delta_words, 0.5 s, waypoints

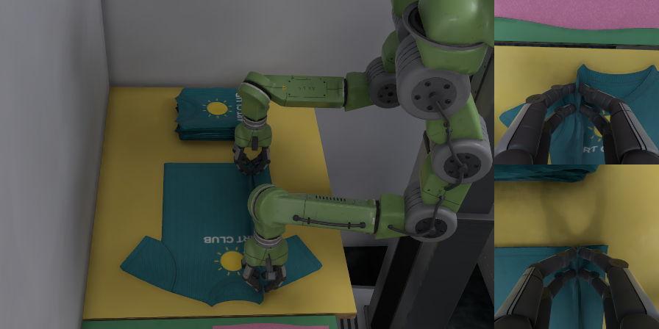R 87 1273 1295, 0 100 0, 100 0 7, 1, tips 18 -6 146, 18 10 146, -18 9 147, -18 -8 147. L 112 1273 927, 0 100 0, -100 0 -7, 1, tips 18 8 147, 18 -9 146, -18 -7 147, -18 10 147. Base. Camera 1293, 4 70 71, 100 -6 0

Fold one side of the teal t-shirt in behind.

R left 8 up 25 tipaway 0 close 1t500530479i500458468m500457467r500542467 L left 9 up 25 near 1 tipaway 0 close 1t500469479i500543467m500542467r500456468 B500500500
